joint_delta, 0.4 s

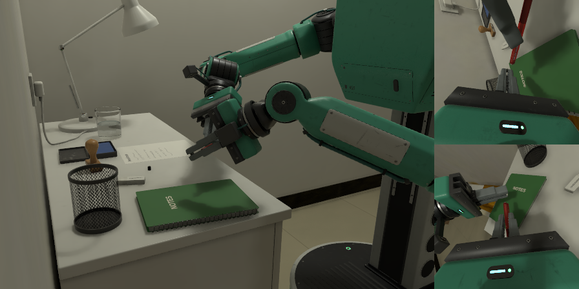R joints 64 34 -74 107 -125 45 50, 631 17 103, 45 67 -59, 52 -74 -43, 10. L joints 47 33 -49 104 -133 51 -86, 691 65 99, 62 -58 -53, -31 44 -84, 3. Torso joints 551. Camera 954 692 329, -43 -85 -30, -90 45 0

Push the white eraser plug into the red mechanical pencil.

R500500500500502500499497 L488510502527488506516497
